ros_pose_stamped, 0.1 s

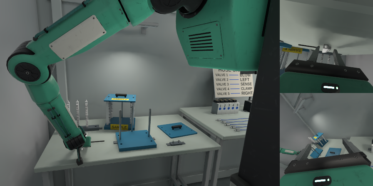R 354 -468 441, 82 56 -16, 49 -81 -32, 110. L 541 433 21, 79 -15 -59, 19 98 0, 48. Base. Camera -314 464 499, 90 -38 -22, -38 -92 3
right_pose: {position: {x: 0.3541, y: -0.4684, z: 0.4409}, orientation: {x: -0.755, y: -0.103, z: -0.580, w: 0.289}}
right_gripper: {position: 0.1100}
left_pose: {position: {x: 0.5413, y: 0.4329, z: 0.0212}, orientation: {x: 0.088, y: 0.888, z: -0.042, w: 0.450}}
left_gripper: {position: 0.0484}
base: {forward: 0.0000, left: 0.0000, turn_left: 0.000}

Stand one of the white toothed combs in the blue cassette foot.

right_pose: {position: {x: 0.3540, y: -0.4684, z: 0.4410}, orientation: {x: -0.755, y: -0.103, z: -0.580, w: 0.289}}
left_pose: {position: {x: 0.5414, y: 0.4325, z: 0.0185}, orientation: {x: 0.088, y: 0.888, z: -0.041, w: 0.450}}
base: {forward: 0.0000, left: -0.0001, turn_left: 0.000}
